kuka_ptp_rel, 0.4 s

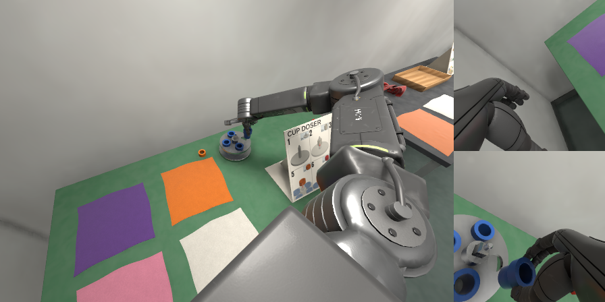R joints 98 70 -126 94 -134 62 -97, 504 -502 996, -13 -16 -98, 74 -67 1, 32, tips 13 16 104, 20 62 105, 6 60 105, -9 36 47, -18 35 43. L joints 41 110 -69 127 59 -27 42, 369 432 1050, 0 0 -100, -100 0 0, 81, tips 13 10 103, 18 -89 104, 3 -90 105, -11 -90 102, -24 -88 86. Torso joints 848. Base. Head -40 48. Camera 112 -51 1516, 51 -43 -74, -64 -77 0

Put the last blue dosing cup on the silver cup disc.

R: PTP_REL {A1 -5.20, A2 -4.74, A3 0.16, A4 -7.08, A5 -0.02, A6 -4.85, A7 2.04}
R: GRIP(17.0)
L: PTP_REL {A1 0.05, A2 0.16, A3 -0.10, A4 0.14, A5 -0.11, A6 0.10, A7 0.10}
